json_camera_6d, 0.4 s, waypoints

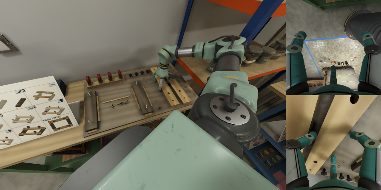R 132 -88 779, 0 62 79, -95 24 -19, 95, tips 0 -56 147, 48 28 147, -48 28 147. L -510 276 185, 0 61 79, 74 -53 41, 142, tips 0 82 147, 71 -41 147, -71 -41 147. Base. Head -42 52. Camera 598, 0 -61 -79
{"right": {"position": [0.132, -0.088, 0.779], "rotation": [0.301, 0.752, -0.587, -0.954, 0.236, -0.187], "gripper": 0.095, "thumb": [0.000, -0.056, 0.147], "index": [0.048, 0.028, 0.147], "middle": [-0.048, 0.028, 0.147]}, "left": {"position": [-0.510, 0.276, 0.185], "rotation": [-0.675, -0.582, 0.453, 0.738, -0.533, 0.415], "gripper": 0.142, "thumb": [0.000, 0.082, 0.147], "index": [0.071, -0.041, 0.147], "middle": [-0.071, -0.041, 0.147]}, "base": [0.000, 0.000, 0.000], "head": [-0.741, 0.908]}

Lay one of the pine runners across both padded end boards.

{"right": {"position": [0.134, -0.083, 0.786], "rotation": [0.301, 0.752, -0.587, -0.954, 0.235, -0.187], "gripper": 0.095, "thumb": [0.000, -0.054, 0.147], "index": [0.047, 0.027, 0.147], "middle": [-0.047, 0.027, 0.147]}, "left": {"position": [-0.510, 0.275, 0.185], "rotation": [-0.675, -0.582, 0.453, 0.738, -0.533, 0.414], "gripper": 0.142, "thumb": [0.000, 0.082, 0.147], "index": [0.071, -0.041, 0.147], "middle": [-0.071, -0.041, 0.147]}, "base": [0.000, 0.000, 0.000], "head": [-0.741, 0.908]}
